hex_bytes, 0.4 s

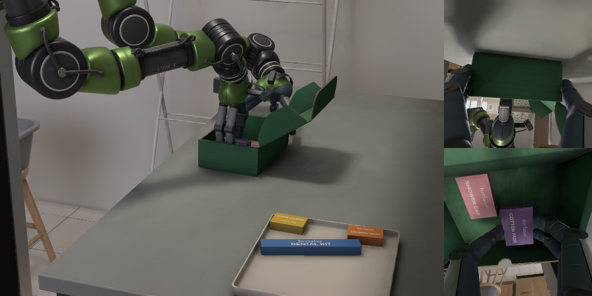R 32 516 1447, -1 100 0, -39 0 -92, 39, tips 0 -28 145, 12 28 147, -12 28 147. L 97 518 1555, -28 56 -78, 94 0 -34, 126, tips 0 74 145, 12 -72 147, -12 -75 145. Base. Camera 558, 1 35 94, 100 -2 0

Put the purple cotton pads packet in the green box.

8037FB89980180A81BCD680080080080080080080080080080080080080080080014C800800800800800800800800800800800800
